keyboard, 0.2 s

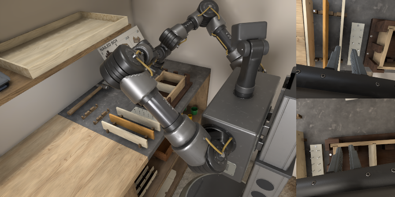R -54 652 994, -41 90 18, 40 0 91, 16. L -110 627 804, -15 98 13, 64 -1 77, 26. Base. Camera 1589, -5 62 78, 100 9 0

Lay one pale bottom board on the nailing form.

B 0 0 1.9
